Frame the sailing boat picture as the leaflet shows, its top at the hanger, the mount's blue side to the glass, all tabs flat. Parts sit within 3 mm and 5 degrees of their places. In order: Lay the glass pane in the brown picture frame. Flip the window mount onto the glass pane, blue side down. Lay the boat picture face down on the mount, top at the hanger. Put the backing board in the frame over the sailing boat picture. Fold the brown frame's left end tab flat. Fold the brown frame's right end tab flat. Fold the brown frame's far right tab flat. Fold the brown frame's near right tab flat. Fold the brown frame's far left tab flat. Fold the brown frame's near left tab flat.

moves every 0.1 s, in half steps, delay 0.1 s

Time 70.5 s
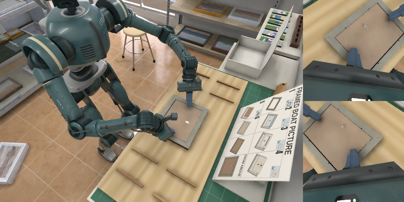C551 R524693360554581522540499408000e425674356 L548692395504581442400501494000e523654499

R508486502501502502500
R530476497501518502500
R555474488501538502500 L500512500503500501500
R578486484500554500500
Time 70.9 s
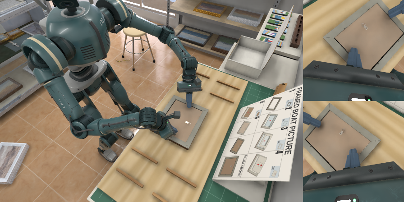C551 R528690360554582518532500405000e427673357 L548692395504581442400500494000e523655498

R588498481500560500500
R580512483500556500500
R564522487500548500500
R529520498498528501500
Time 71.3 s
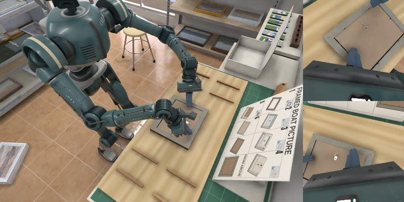C551 R545690357557582495492500400000e441668364 L548692395504581442400500494000e523654498

R497510506500512504500
R482508508503502514500
R485508506504500523500
R491510505505500529500
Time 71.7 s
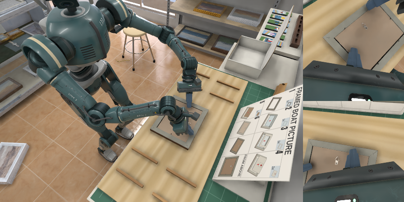C551 R545692358551586491483500401000e444667367 L548692395504581442400500494000e523654498

R494512506507500533500
R497516504506500531500
R501520502504500528500
R501518502504500519500
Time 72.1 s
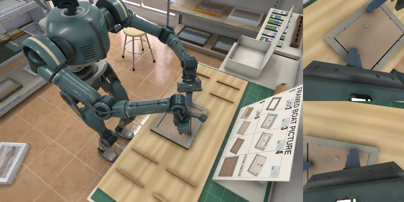C551 R544694358531595494483499401000e452657369 L548692395504581442400501494000e523654498

R500514500
R500500500
R498486501
R482476512499500494500
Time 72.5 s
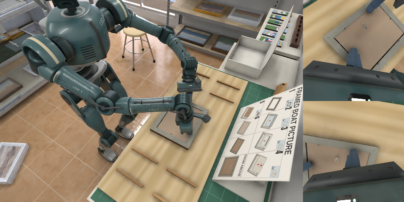C551 R543694359525597495483500401000e456652371 L548692395504581442400501494000e523654498

R457474526498500488500
R436488538498500485500
R424496545497498483500
R415500552496498481500
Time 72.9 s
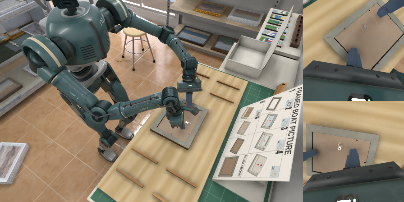C551 R534689365533594494483500401000e447663368 L548692395504581442400500494000e523654498

R408500556496500480500
R413506553496500481500
R427520545498500485500
R455524530
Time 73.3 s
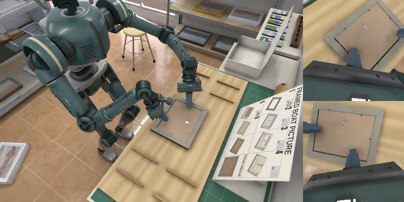C551 R515690376546588491483499401000e429680368 L548692395504581442400501494000e523654498

R488518507502500503500
R512510493503500517500
R517508490505500529500
R512508493506500536500
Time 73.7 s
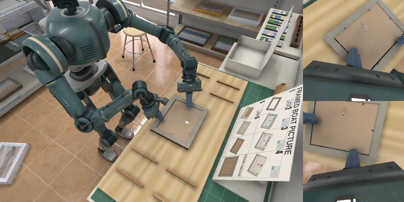C551 R513693377541591492483499401000e425682369 L548692395504581442400501494000e523654498

R509508495507500537500
R507512496507500537500
R507520496508500535500
R505522497505500525500
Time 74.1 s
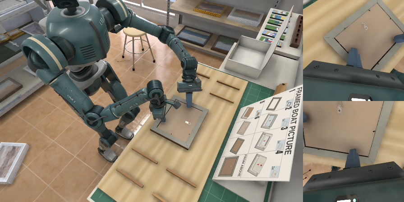C551 R514694377515599497483500401000e438675370 L548692395504581442400501494000e523654498

R503520498502500512500
hold
hold
R502502499
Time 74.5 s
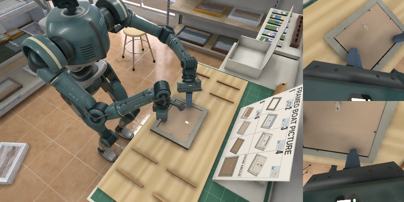C551 R514694377506600499484500401000e443670371 L548692395504581442400501494000e523654498

R503486496499498498500
R510476485501488486500
R517474472503476473500 L500510500
R523486460505464463500 L500496500
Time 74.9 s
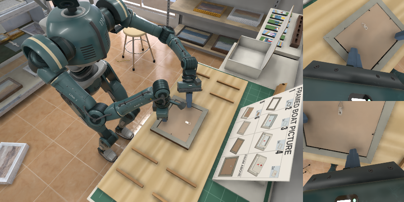C551 R516691375513599500489501401000e443670370 L548692395504581442400500494000e523655498

R528494455504458459500 L503480496501496502500
R527496453503456457500 L517470477500480500500
R525496454503456457500 L535474455500462500500
R522506458505460460500 L548488439502448499500
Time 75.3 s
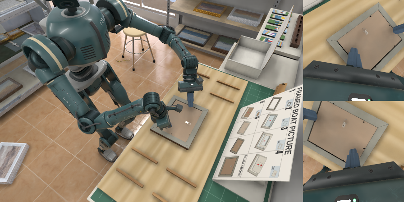C551 R521689366539591511521503402000e434673362 L550688392509582443401500484000e524653496

R517520465505468468500 L556498432502440499500
R509524479501482481500 L552510437499442498500
R502524492 L541518450499452498500e483490425
R503518501499498498500 L514518476502472499500
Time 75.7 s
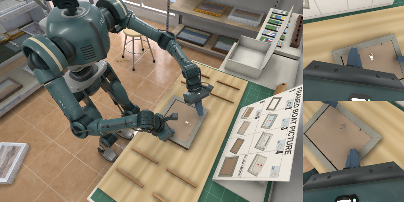C551 R524693360553582522539500408000e426675359 L560689378530582451415499447000e522651479

R501516502 L491508500505490502500
R498518501501500502500 L484508511511498508500
L487510510518500513500
L490510506524500519500
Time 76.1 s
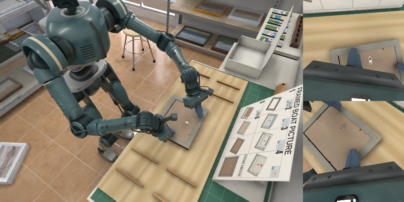C551 R524693360554581523540499408000e426676359 L559691378531585458420500440000e521650473

L493510504525500520500
L497514502525500520500
L500520500523500517500
L502516499515500510500
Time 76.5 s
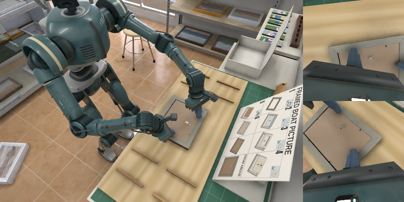C551 R524693360554581523540499408000e425676359 L558693379518595475420500440000e518645463

L502510499
L502496499501500502500
L498480501
L481472511494500497500
